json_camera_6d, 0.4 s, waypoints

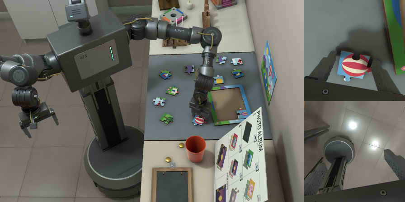R -453 114 1494, 8 62 78, -87 43 -25, 110. L 268 83 2006, 8 62 78, 89 31 -34, 68. Base. Camera 2557, -8 -62 -78
{"right": {"position": [-0.453, 0.114, 1.494], "rotation": [0.486, 0.659, -0.575, -0.870, 0.425, -0.248], "gripper": 0.110}, "left": {"position": [0.268, 0.083, 2.006], "rotation": [0.455, -0.718, 0.527, 0.887, 0.313, -0.339], "gripper": 0.068}, "base": [0.000, 0.000, 0.000]}

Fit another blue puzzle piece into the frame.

{"right": {"position": [-0.453, 0.114, 1.494], "rotation": [0.486, 0.659, -0.575, -0.870, 0.425, -0.249], "gripper": 0.110}, "left": {"position": [0.269, 0.087, 2.011], "rotation": [0.453, -0.717, 0.529, 0.889, 0.315, -0.333], "gripper": 0.052}, "base": [0.000, 0.000, 0.000]}
